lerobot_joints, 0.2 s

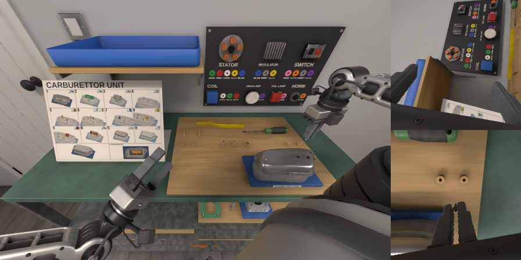R joints 90 115 -92 96 -90 88 1, 209 -614 99, 0 0 -100, -33 -94 0, 8. L joints 78 23 -127 114 -84 -57 -136, 345 -102 154, 30 -91 30, 32 -20 -93, 110. Torso joints 406. Base. Head -33 40. Camera 111 -46 449, 64 -42 -64, -54 -84 0
{"right_j1.pos": 89.8, "right_j2.pos": 114.8, "right_j3.pos": -92.1, "right_j4.pos": 95.9, "right_j5.pos": -90.3, "right_j6.pos": 87.7, "right_j7.pos": 0.6, "right_grip.pos": 7, "left_j1.pos": 78.3, "left_j2.pos": 23.3, "left_j3.pos": -126.9, "left_j4.pos": 114.2, "left_j5.pos": -84.4, "left_j6.pos": -57.3, "left_j7.pos": -135.7, "left_grip.pos": 100, "t1.pos": 405.9, "forward.pos": 0.0, "left.pos": 0.0, "turn_left.pos": 0.0, "pan.pos": -33.0, "tilt.pos": 40.0}

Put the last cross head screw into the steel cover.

{"right_j1.pos": 90.0, "right_j2.pos": 117.0, "right_j3.pos": -90.4, "right_j4.pos": 100.1, "right_j5.pos": -90.2, "right_j6.pos": 89.8, "right_j7.pos": -25.0, "right_grip.pos": 5, "left_j1.pos": 78.4, "left_j2.pos": 23.3, "left_j3.pos": -126.9, "left_j4.pos": 114.2, "left_j5.pos": -84.3, "left_j6.pos": -57.3, "left_j7.pos": -135.8, "left_grip.pos": 100, "t1.pos": 405.6, "forward.pos": 0.0, "left.pos": 0.0, "turn_left.pos": 0.0, "pan.pos": -32.9, "tilt.pos": 40.0}
